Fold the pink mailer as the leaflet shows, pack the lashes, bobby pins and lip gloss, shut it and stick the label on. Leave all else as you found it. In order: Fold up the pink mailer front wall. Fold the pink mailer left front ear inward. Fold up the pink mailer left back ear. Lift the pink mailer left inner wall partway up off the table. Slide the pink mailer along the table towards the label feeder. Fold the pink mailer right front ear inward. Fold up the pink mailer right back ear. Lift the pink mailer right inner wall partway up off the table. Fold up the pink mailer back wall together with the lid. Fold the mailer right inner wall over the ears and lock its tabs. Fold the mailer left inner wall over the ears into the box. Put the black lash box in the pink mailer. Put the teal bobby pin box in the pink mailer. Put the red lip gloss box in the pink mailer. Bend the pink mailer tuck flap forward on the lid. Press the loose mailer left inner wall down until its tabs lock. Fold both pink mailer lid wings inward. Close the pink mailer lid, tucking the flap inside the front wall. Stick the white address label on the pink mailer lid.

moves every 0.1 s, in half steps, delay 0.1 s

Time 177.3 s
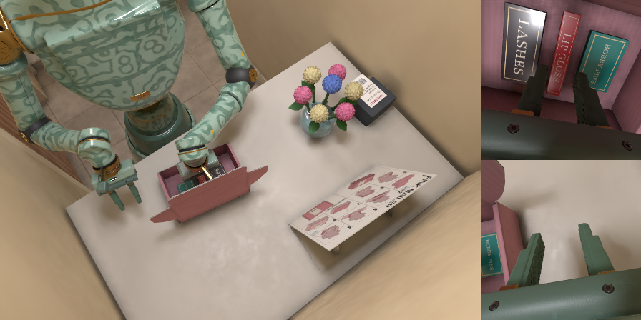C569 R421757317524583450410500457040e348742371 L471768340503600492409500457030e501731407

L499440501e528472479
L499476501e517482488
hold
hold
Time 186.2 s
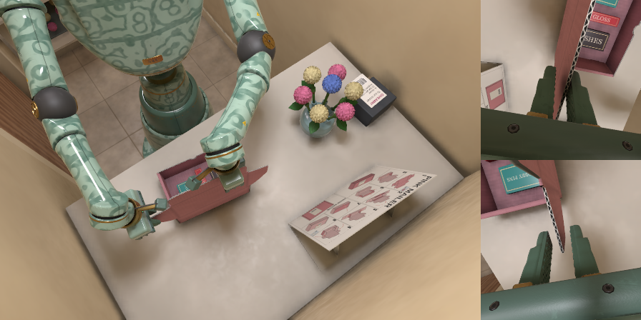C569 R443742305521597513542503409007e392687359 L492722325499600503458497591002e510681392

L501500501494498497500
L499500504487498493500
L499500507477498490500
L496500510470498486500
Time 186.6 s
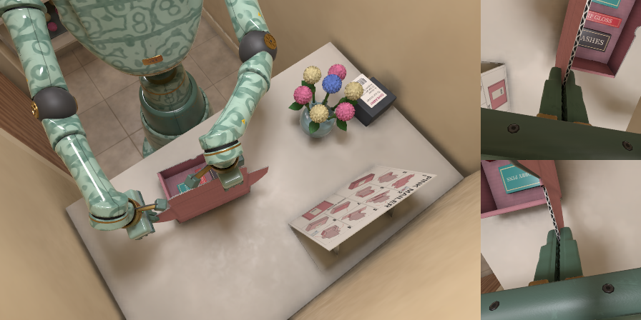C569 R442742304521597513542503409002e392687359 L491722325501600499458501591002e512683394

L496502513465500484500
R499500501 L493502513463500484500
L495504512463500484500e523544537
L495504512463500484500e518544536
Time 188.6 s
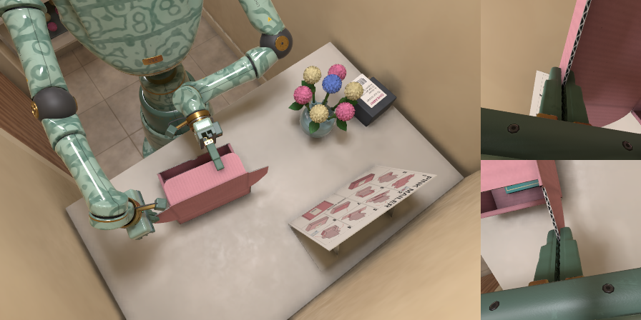C569 R443742304521597512542502409002e392687359 L488729333541514410494599512002e525710421

L501514501465498484500
L503514500467498486500
L504514498467498486500
L504514498467498486500e461516492
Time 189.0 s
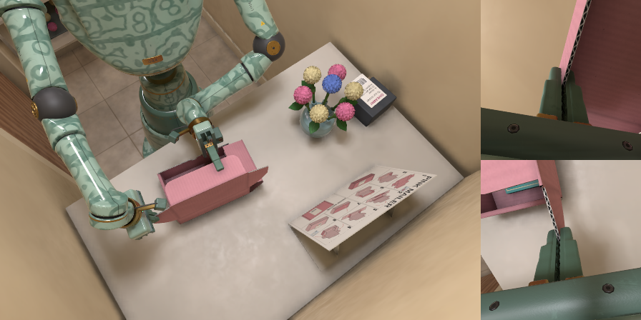C569 R443742304521597512542502409002e392687359 L487732333541485410507599486002e520715422

L504512498473498488500
L503508500
hold
hold
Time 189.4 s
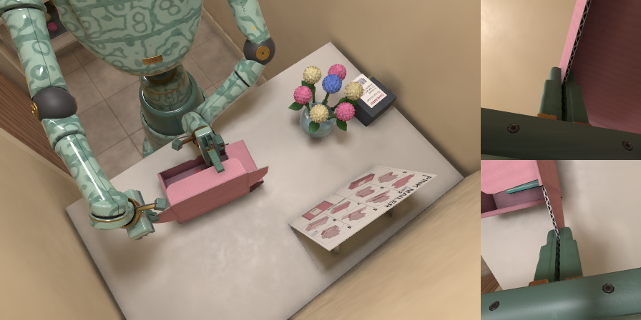C569 R443742304521597512542502409002e392687359 L488734333539465415515594468002e514717421

L509500503514498508510
L513494507527498515538
L522488512535498518500
L526488513536498517500
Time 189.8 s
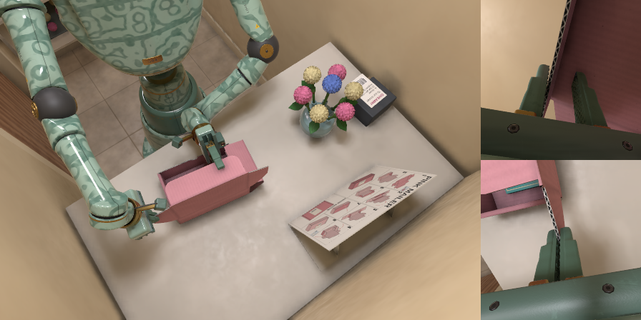C569 R443742304521597512542502409002e392687359 L489733334541475412511597477040e518716422

L526488513535500516500
L527488512535500516500e547470511
L527486512535500516500e544470508
L529486510535500516500e540470510
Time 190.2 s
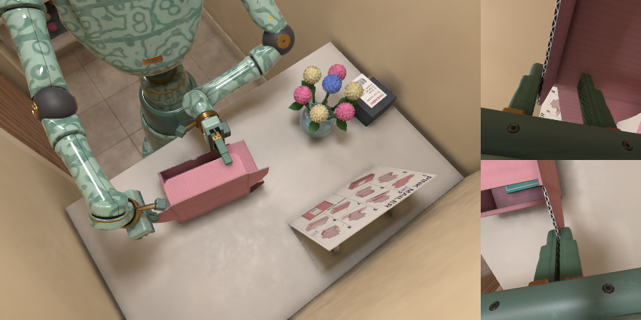C569 R443742304521597512542503409002e392687359 L495730337542507410498600506040e531709426

L527488509535500518500e536472509
L527486509533500517500e533470506
L527488509535500516500
L529488507535500516500
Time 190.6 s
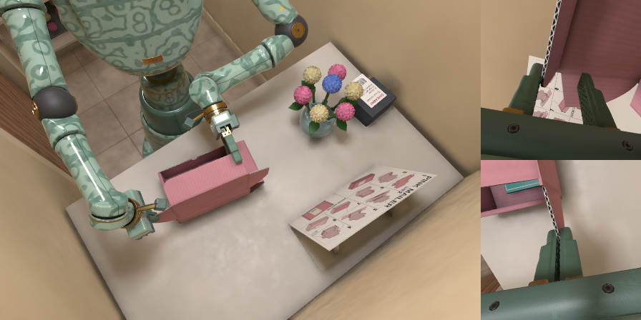C569 R443742304521597513542503409002e392687359 L500728338540531414487595528040e536705427

L529490507536500517500
L529490507535500516500
L523490505535500516500
L518490501536498517500
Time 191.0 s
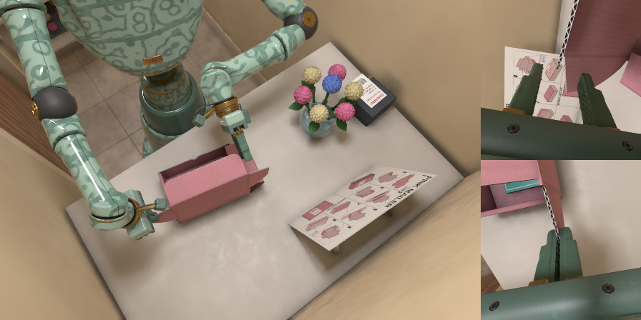C569 R443742304521597513542503409002e392687359 L506726340535555424477583550040e542698428

L514492499536498517500
L514494499536500517500
L515496498536500517500
L515496498536500517500
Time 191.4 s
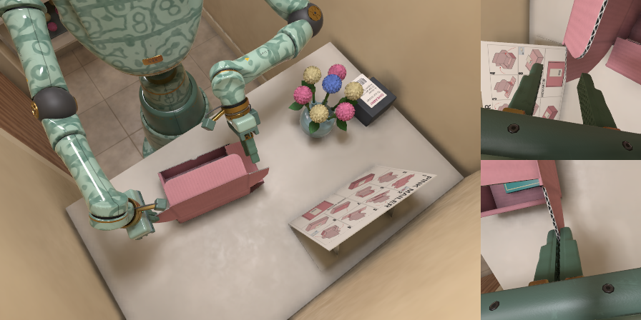C569 R443742304521597513542503409002e392687359 L509724340528576441468565569040e543692424

L515498498535500516500
L515500498535500516500
L517500497536500517500
L517502497536500517500
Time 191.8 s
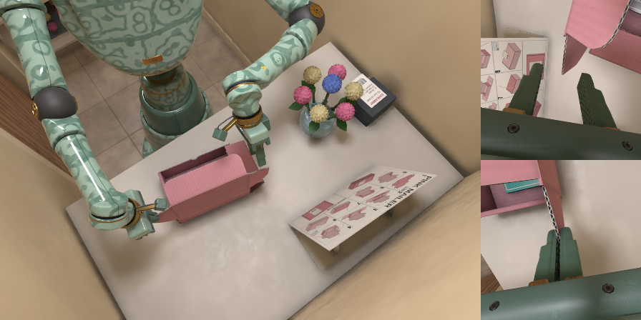C569 R443742304521597513542503409002e392687359 L513724339518591463462541583040e543687419

L517504497535500516500
L514506497532500519500
L511508497522500526500
L507512498510502534500
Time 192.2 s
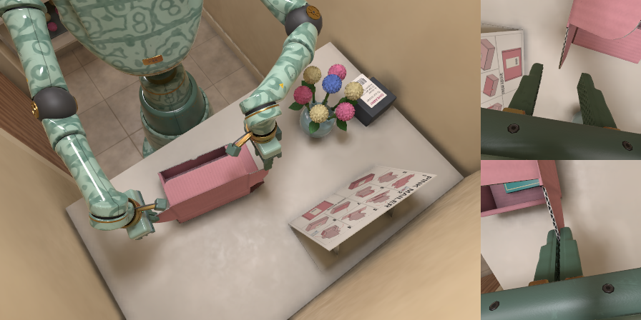C569 R443742304521597513542503409002e392687359 L516725338503599489458511590040e538682411

L504516498503502538500
L504516498503500535500
L503508497501500523500
L500502500
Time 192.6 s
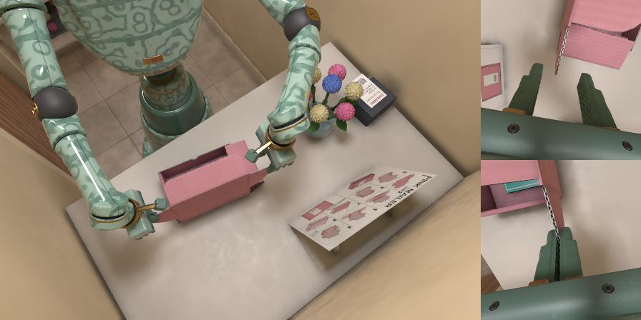C569 R443742305521597513542503409002e392687359 L517728337480598492458498591040e539684412

hold
hold
L484500526501492499500
L467502551503484497500
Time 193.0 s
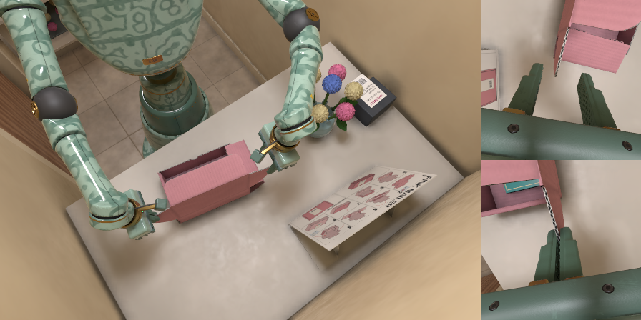C569 R443742305521597513542503409002e392687359 L517728337477597492458497591040e539684413

L464504557503474494500
L471504544503466494493
L473506532504462496500
L471512528504462496494
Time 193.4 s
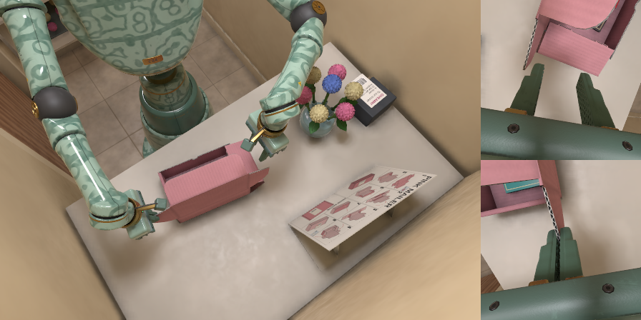C569 R443742305521597513542503409002e392687359 L511729347482598490443498582033e544686420

L468516525503462494500
L468520522503462494494
L469524515501462496500
L469528510501460496494
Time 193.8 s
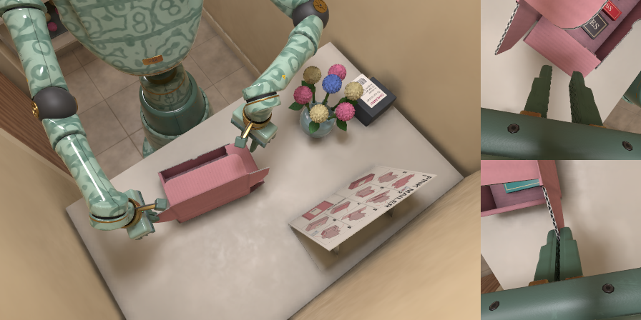C569 R443742305521597513542503409002e392687359 L505732352489599487422499563021e545686422

L470528505500462494500
L472530501498462496494
L473532500498462496500
L473532500498460496500
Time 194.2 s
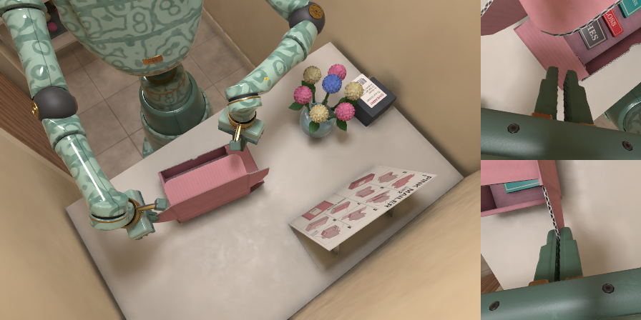C569 R443742305521597513542503409002e392687359 L499740353497599485407502536008e542690420

L473532500496462496500
L474534498494462497492
L476534497494462497500
L479534497494462497500
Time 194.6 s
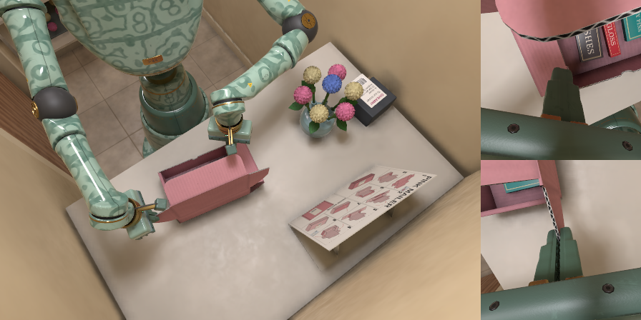C569 R443742305521597513542503409002e392687359 L493747352504598482401506509000e537693417

L481536496494462497500
L483538495494460497500
L487538493491460497500
L490540493491462497500
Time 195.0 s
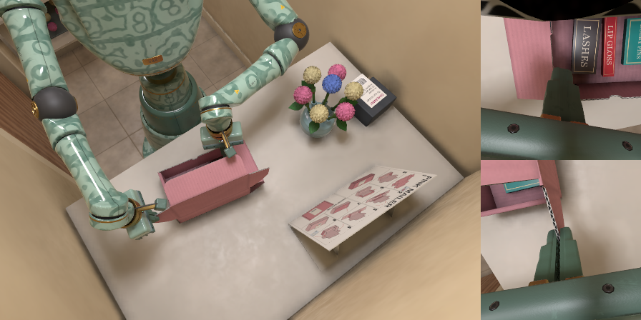C569 R443742305521597513542503409002e392687359 L490753351510598480402507484000e533697415

L493544490491468497500
L494548489493472499500
L498534493496484499500
L499512499497494500500
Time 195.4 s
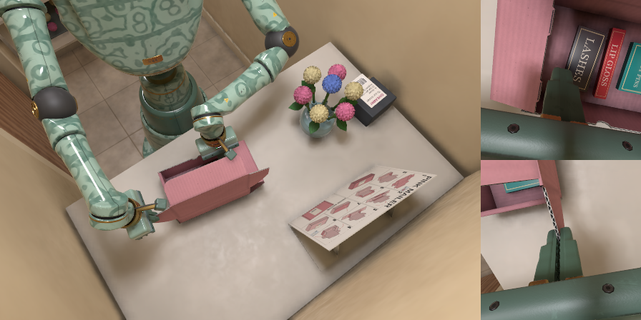C569 R443742305521597513542503409002e392687359 L488763349517596478408507460000e527702414

hold
hold
L503542503
L506584503
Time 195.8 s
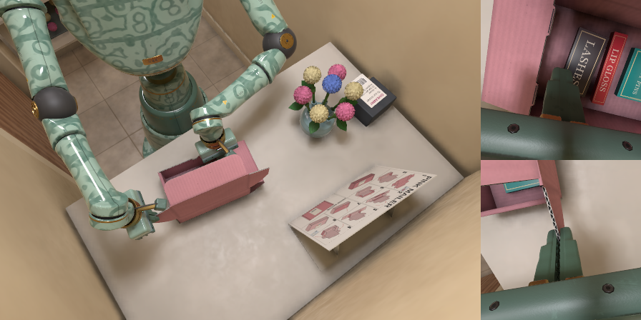C569 R443742305521597513542503409002e392687359 L488765349517596477410506458000e526704415

L507594504
L504576504
L504552504
L499532501
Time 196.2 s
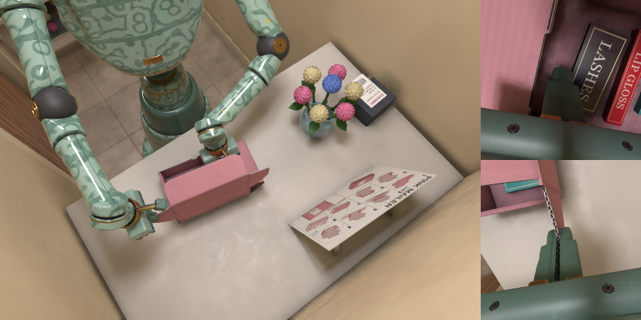C569 R443742305521597513542503409002e392687359 L490781350517596478410507458000e522709417

L490514496
L481504494
L477498492
L480498492
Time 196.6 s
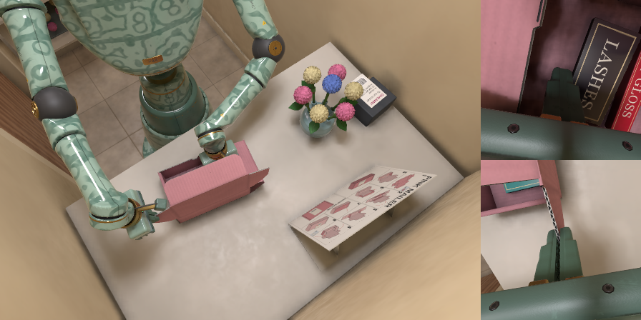C569 R443742305521597513542503409002e392687359 L488786349517596478410507458000e519711416

L488498495
L494496497
L504480501
L509460505
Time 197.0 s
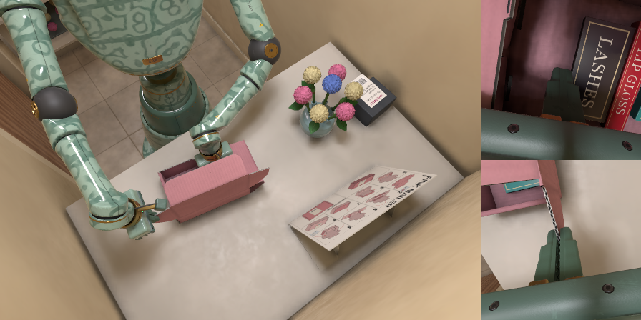C569 R443742305521597513542503409002e392687359 L485785348517596478410507458000e517711415

L510430504e534474499
L507408501500500503513e539464496
L511406502501502514500
L520420508501504528540
